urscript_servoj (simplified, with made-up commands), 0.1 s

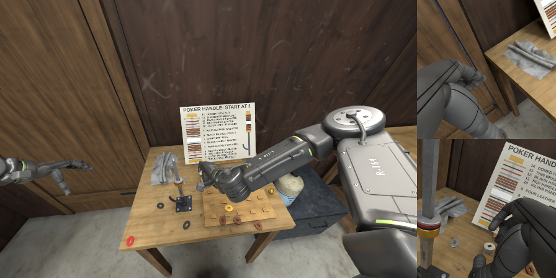R joints 103 40 -125 134 16 -62 134, 463 -48 171, 21 41 -89, 98 -6 21, 24, tips 13 14 90, 14 64 91, 5 37 62, -8 34 55, -18 33 50. L joints 111 78 -121 94 118 -43 -6, 521 371 202, -9 -33 -94, -97 26 0, 81, tips 13 10 103, 18 -89 104, 3 -90 105, -11 -90 102, -24 -88 86. Torso joints 718. Base. Camera 138 -16 620, 76 -16 -62, -21 -98 0
right: servoj([1.7906, 0.6902, -2.1850, 2.3402, 0.2792, -1.0896, 2.3452])
right: rq_move(180)
right: set_thumb([0.013, 0.014, 0.090])
right: set_index([0.014, 0.064, 0.091])
right: set_middle([0.005, 0.037, 0.062])
right: set_ring([-0.008, 0.034, 0.055])
right: set_little([-0.018, 0.033, 0.050])
left: servoj([1.9429, 1.3593, -2.1143, 1.6338, 2.0519, -0.7588, -0.1068])
left: rq_move(0)
left: set_thumb([0.013, 0.010, 0.103])
left: set_index([0.018, -0.089, 0.104])
left: set_middle([0.003, -0.090, 0.105])
left: set_ring([-0.011, -0.090, 0.102])
left: set_little([-0.024, -0.088, 0.086])
set_torso([0.718])
set_base([0.000, 0.000, 0.0000])

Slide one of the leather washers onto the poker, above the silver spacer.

right: servoj([1.7726, 0.9984, -2.2184, 2.3337, 0.2615, -0.8056, 2.0899])
right: rq_move(181)
right: set_index([0.014, 0.064, 0.092])
right: set_little([-0.018, 0.033, 0.049])
left: servoj([1.9401, 1.3595, -2.1151, 1.6322, 2.0537, -0.7565, -0.1107])
set_torso([0.719])
set_base([0.000, 0.000, 0.0003])
